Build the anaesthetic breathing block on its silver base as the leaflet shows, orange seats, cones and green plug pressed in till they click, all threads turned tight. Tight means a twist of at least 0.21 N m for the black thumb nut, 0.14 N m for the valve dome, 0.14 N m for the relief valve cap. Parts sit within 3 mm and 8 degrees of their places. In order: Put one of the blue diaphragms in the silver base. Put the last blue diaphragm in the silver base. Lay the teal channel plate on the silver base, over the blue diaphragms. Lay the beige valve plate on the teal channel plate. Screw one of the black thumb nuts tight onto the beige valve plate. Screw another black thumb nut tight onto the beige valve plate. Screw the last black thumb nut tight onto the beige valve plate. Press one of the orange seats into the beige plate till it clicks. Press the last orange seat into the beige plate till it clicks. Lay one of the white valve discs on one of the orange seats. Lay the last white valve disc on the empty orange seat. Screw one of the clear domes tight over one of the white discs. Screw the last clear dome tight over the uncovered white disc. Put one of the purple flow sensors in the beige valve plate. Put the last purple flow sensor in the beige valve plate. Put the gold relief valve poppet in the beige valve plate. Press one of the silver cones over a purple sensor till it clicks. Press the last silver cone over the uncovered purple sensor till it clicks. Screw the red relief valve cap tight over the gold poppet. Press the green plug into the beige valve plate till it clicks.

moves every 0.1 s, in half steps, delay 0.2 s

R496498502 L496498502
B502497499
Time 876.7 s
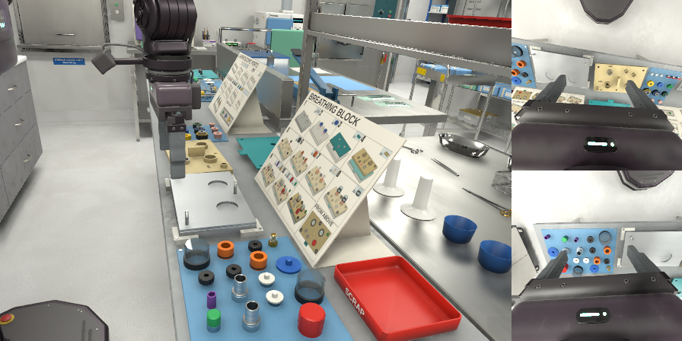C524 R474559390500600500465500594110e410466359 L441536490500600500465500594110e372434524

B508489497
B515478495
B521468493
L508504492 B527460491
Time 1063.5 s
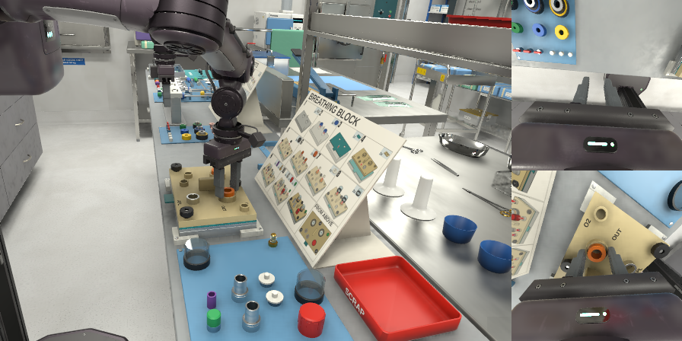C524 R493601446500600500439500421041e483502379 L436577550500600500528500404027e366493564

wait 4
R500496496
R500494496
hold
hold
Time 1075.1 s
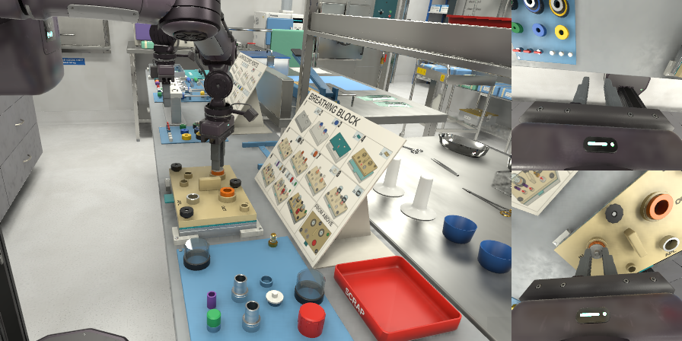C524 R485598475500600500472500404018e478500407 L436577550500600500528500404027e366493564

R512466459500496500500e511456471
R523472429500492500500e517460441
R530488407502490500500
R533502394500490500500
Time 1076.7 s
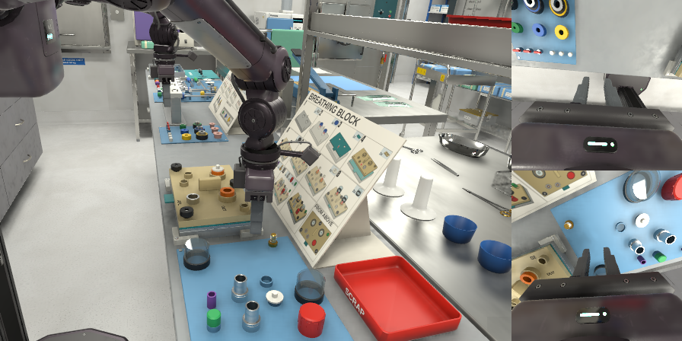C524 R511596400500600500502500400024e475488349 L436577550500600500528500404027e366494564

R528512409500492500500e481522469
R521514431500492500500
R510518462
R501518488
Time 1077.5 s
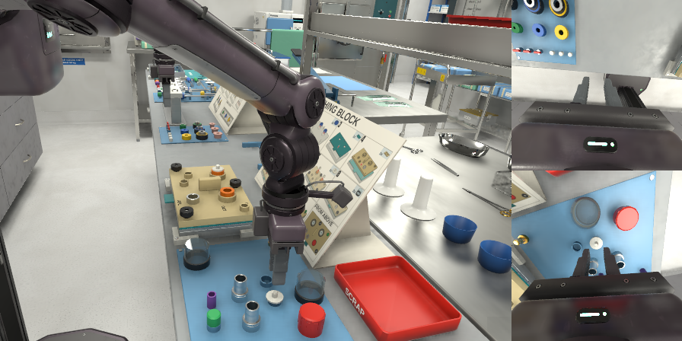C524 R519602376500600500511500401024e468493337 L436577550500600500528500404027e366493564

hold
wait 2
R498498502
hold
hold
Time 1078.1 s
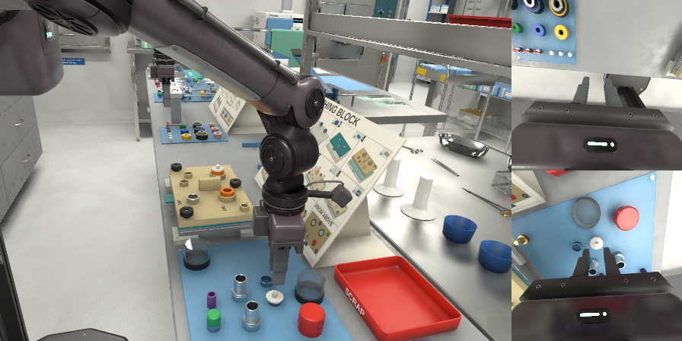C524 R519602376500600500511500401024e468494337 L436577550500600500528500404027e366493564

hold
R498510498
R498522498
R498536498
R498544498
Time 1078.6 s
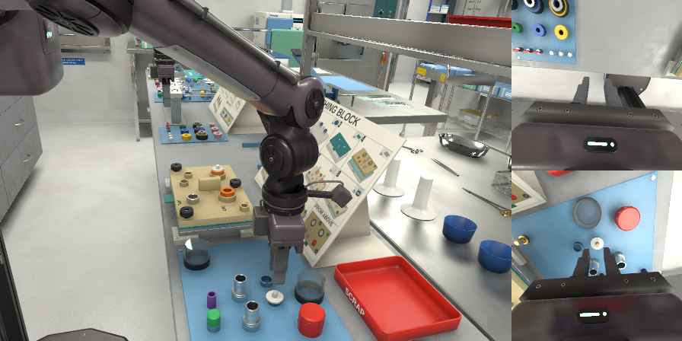C524 R519603376500600500511500401024e469494338 L436577550500600500528500404027e366493564

R498536498
R498520500
R498508500
hold
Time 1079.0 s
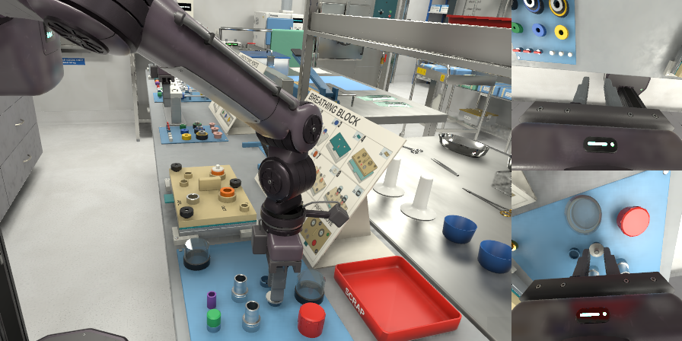C524 R519611376500600500511500401024e470498340 L436577550500600500528500404027e366493564

hold
R498498498500500500476
hold
hold
hold
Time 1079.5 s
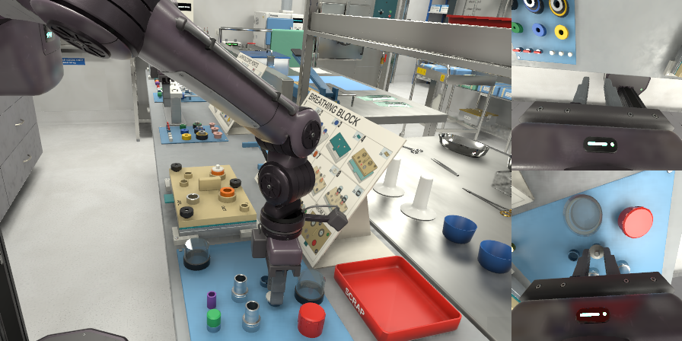C524 R519612376500600500511500401024e471498340 L436577550500600500528500404027e366493564

hold
hold
hold
hold
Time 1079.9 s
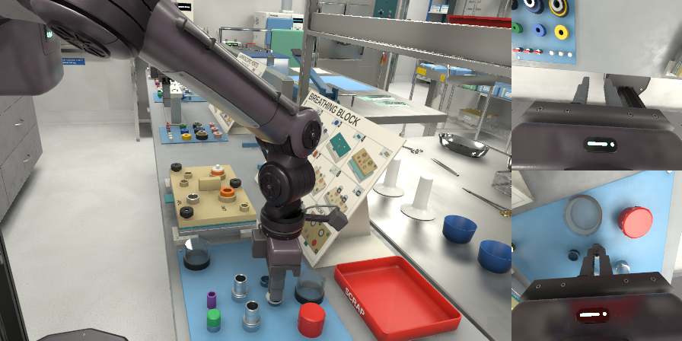C524 R519612376500600500511500401008e471498340 L436577550500600500528500404027e366493564

R498484500
R496466502500498498500
R491446518500496498500
R482434541500494500500
R473448569500490502500e515472523
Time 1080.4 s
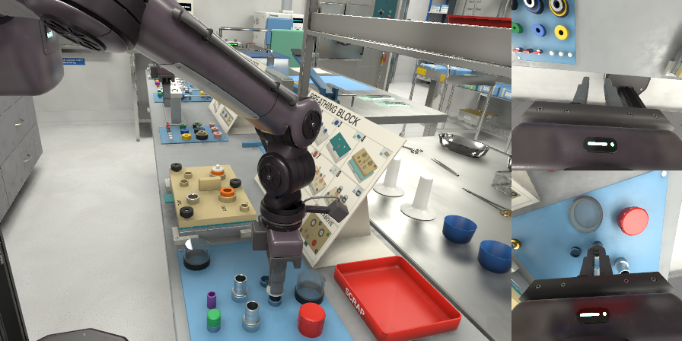C524 R519607377500600500512500401008e470497339 L436577550500600500528500404027e366493564

R464470592500484502500e526482541
R460480602498482500500
R459482604500484500500
R459482604500484500500
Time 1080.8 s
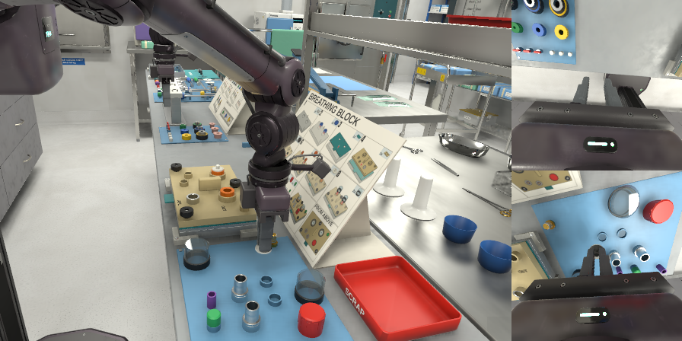C524 R513598394500600500521500402008e472491342 L436577550500600500528500404027e366493564

R458484602500482500500
R460484602502482500500
R460482600502484500500e524492581
R460482602500484500500
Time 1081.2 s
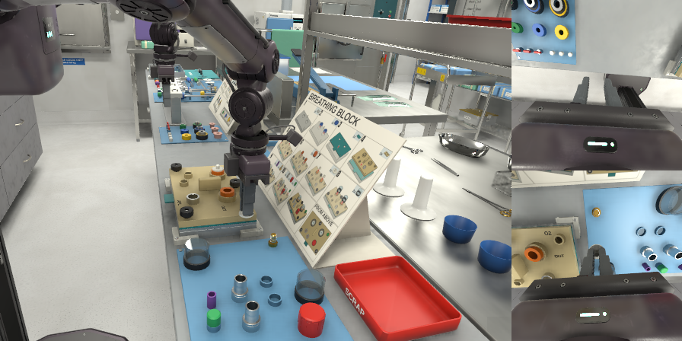C524 R504594417500600500534500406008e478491355 L436577550500600500528500404027e366493564

R462482600500484500500
R466490584502486500500
R473498561502490500500
R485510533
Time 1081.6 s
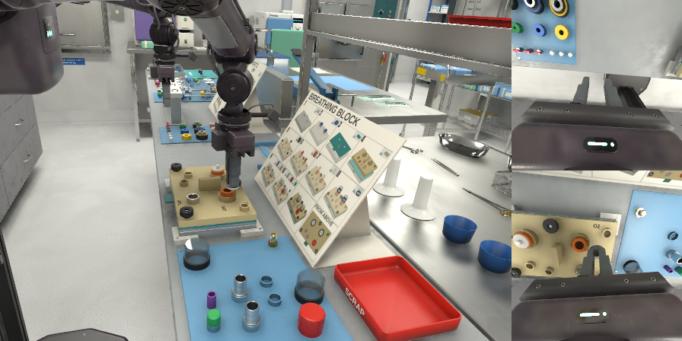C524 R496590440500600500545500411008e482490372 L436577550500600500528500404027e366493564

R494518506500498500500
R498512496
hold
R500498498
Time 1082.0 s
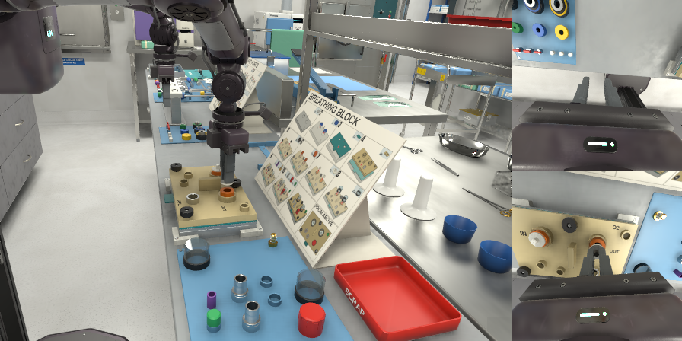C524 R493593447500600500548500412008e483492380 L436577550500600500528500404027e366493564

hold
R498500498
R500508496
R500516496
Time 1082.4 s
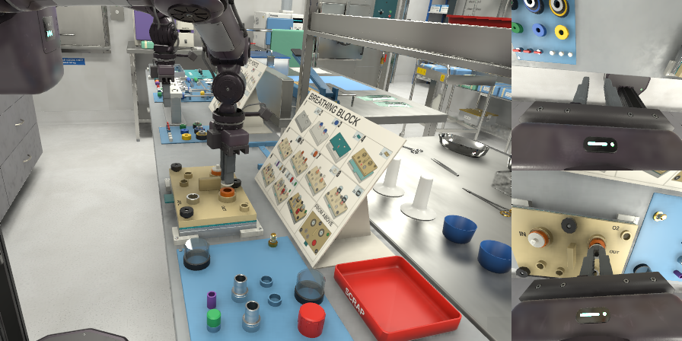C524 R493593447500600500548500412008e483492380 L436577550500600500528500404027e366493564

R500514498
R498508498500506500500
R498506498500544500500
R498504498502582500500
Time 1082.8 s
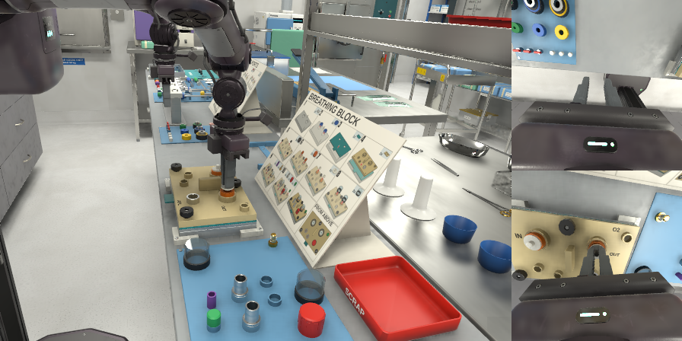C524 R494596447500600500548500412008e483493381 L436577550500600500528500404027e366493564

R498504496500598500500e500522498
R500502496500594500500
R498500498500558500500
hold
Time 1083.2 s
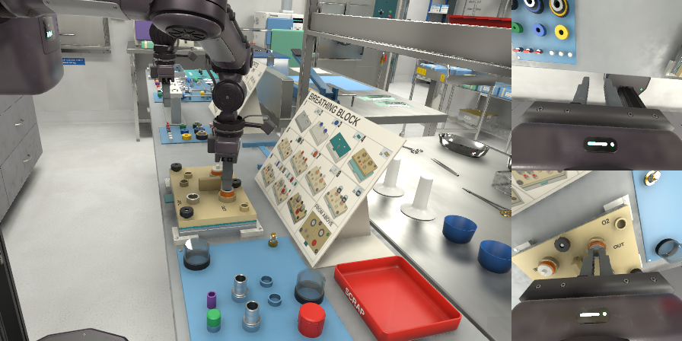C524 R493597446500600500498500400008e483497380 L436577550500600500528500404027e366493564

hold
hold
hold
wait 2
R500500496
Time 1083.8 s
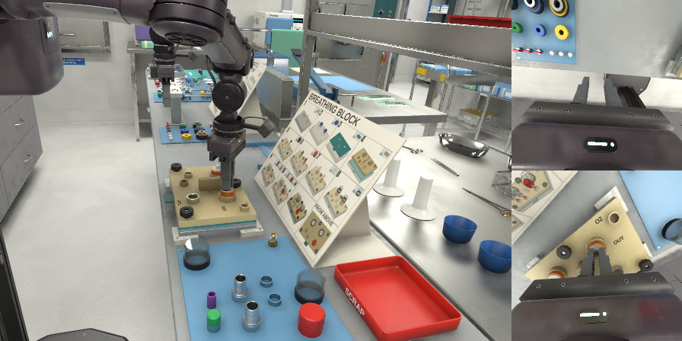C524 R493597447500600500473500404008e483499379 L436577550500600500528500404027e366493564

hold
R498498496
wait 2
R498500498
R498502498500502500510
hold
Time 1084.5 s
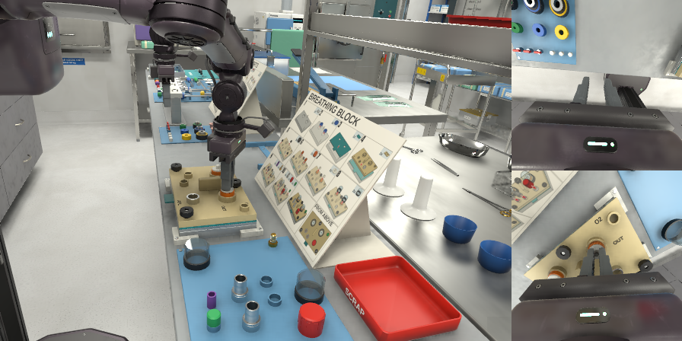C524 R493597446500600500473500404008e483499379 L436577550500600500528500404027e366493564

hold
hold
hold
hold
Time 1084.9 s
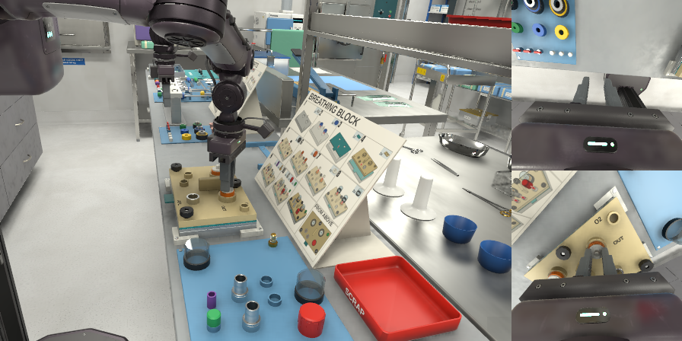C524 R493598446500600500472500404018e483499379 L436577550500600500528500404027e366493564

R498484496
R498470492500496500500
R495462472500484500500e501468476
R488462448500470500500e496454458
R478484421500456500500e491462434
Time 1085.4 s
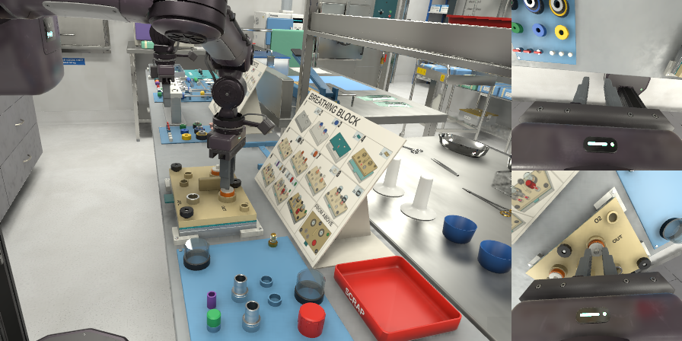C524 R493595446500600500473500404018e483498378 L436577550500600500528500404027e366493564

R476510401500444500540e484480419
R473520393500438500540
R473520393500438500540
R473518397500438500540
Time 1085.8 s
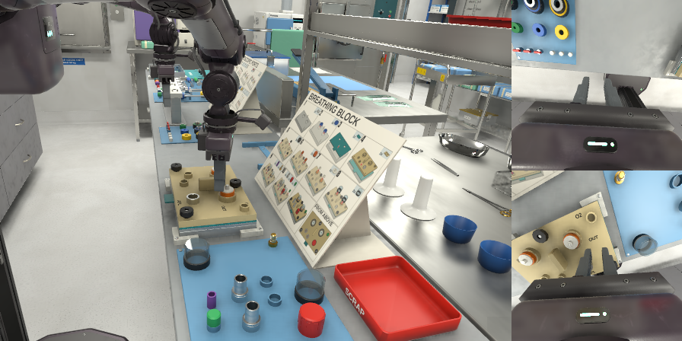C524 R490591430500600500505500400018e481490364 L436577550500600500528500404027e366493564

R476518403500442500536
R481522425500456500500
R486526449500470500500e476520459
R493524472500484502500e489522482
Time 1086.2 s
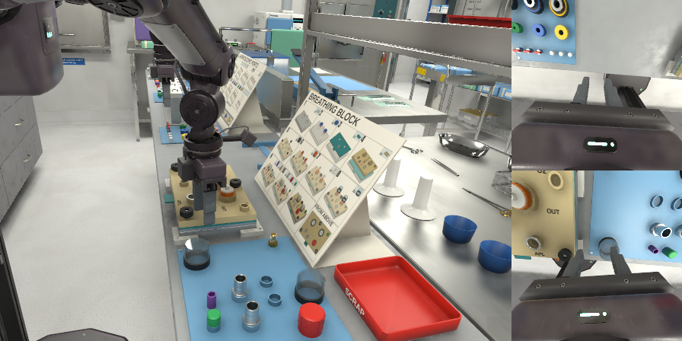C524 R484596408501600500550500413055e473490344 L436577550500600500528500404027e366493564

R498522490e502514502
R498512498e504508506
R498502500500500498500e504502506
Re502504502
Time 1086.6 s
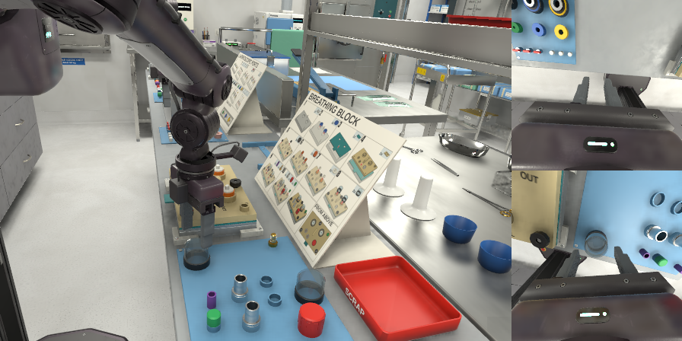C524 R482601400500600500562500422062e469493338 L436577550500600500528500404027e366493564

hold
hold
R500518498
R500534498
